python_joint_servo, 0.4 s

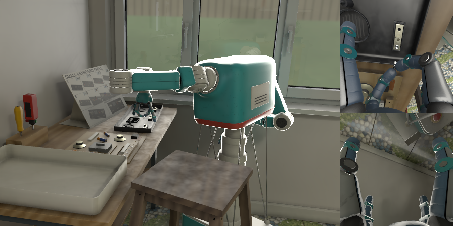R joints -31 6 -16 133 0 -98 0, 152 -253 553, -2 2 -100, 99 13 -2, 126, tips 0 -73 123, 72 0 123, 0 72 123, -72 0 123. L joints 64 77 -59 132 -92 87 -25, 354 284 807, 0 0 -100, -8 -100 1, 3, tips 0 8 112, 77 0 121, 0 -9 111, -77 0 121. Torso joints 312. Base. Camera -731 1392 1291, 61 -74 -29, -76 -64 3
right.servo_j([-0.545, 0.106, -0.281, 2.313, 0.004, -1.705, 0.007])
right.gripper.move(0.126)
right.move_thumb(0.000, -0.073, 0.123)
right.move_index(0.072, 0.000, 0.123)
right.move_middle(0.000, 0.072, 0.123)
right.move_ring(-0.072, 0.000, 0.123)
left.servo_j([1.124, 1.345, -1.028, 2.309, -1.607, 1.512, -0.438])
left.gripper.move(0.003)
left.move_thumb(0.000, 0.008, 0.112)
left.move_index(0.077, 0.000, 0.121)
left.move_middle(0.000, -0.009, 0.111)
left.move_ring(-0.077, 0.000, 0.121)
torso.move(0.312)
base.move(0.000, 0.000, 0.000)

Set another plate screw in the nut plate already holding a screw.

right.servo_j([-0.545, 0.105, -0.281, 2.312, 0.004, -1.705, 0.007])
left.servo_j([1.140, 1.177, -1.083, 2.205, -1.690, 1.528, -0.526])
left.gripper.move(0.000)
left.move_thumb(0.000, 0.000, 0.105)
left.move_index(0.078, 0.000, 0.121)
left.move_middle(0.000, 0.002, 0.103)
left.move_ring(-0.077, 0.000, 0.122)
